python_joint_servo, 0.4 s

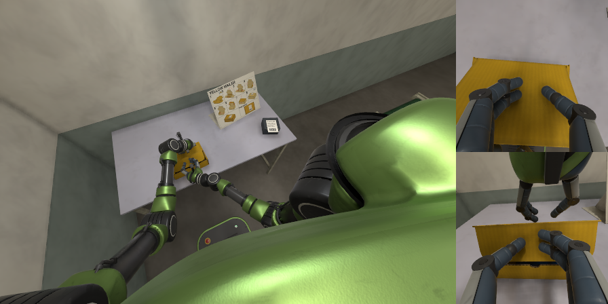R joints -29 -8 82 92 -20 4, 553 24 150, 94 12 -31, 13 -99 0, 20, tips 0 -19 145, 12 18 147, -12 17 146. L joints -18 18 75 34 -60 93, 649 3 152, 42 2 -91, 5 -100 0, 30, tips 0 24 146, 12 -23 147, -12 -23 147. Torso joints 763. Base. Camera 93 -28 972, 45 -21 -87, -42 -91 0
right.servo_j([-0.498, -0.132, 1.431, 1.614, -0.346, 0.069])
right.gripper.move(0.020)
right.move_thumb(0.000, -0.019, 0.145)
right.move_index(0.012, 0.018, 0.147)
right.move_middle(-0.012, 0.017, 0.146)
left.servo_j([-0.314, 0.310, 1.300, 0.594, -1.045, 1.618])
left.gripper.move(0.030)
left.move_thumb(0.000, 0.024, 0.146)
left.move_index(0.012, -0.023, 0.147)
left.move_middle(-0.012, -0.023, 0.147)
torso.move(0.763)
base.move(0.000, 0.000, 0.000)

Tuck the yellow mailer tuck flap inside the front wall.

right.servo_j([-0.484, -0.086, 1.324, 1.765, -0.368, -0.095])
right.move_middle(-0.012, 0.018, 0.147)
left.servo_j([-0.316, 0.307, 1.295, 0.596, -1.036, 1.614])
left.gripper.move(0.031)
left.move_middle(-0.012, -0.024, 0.147)
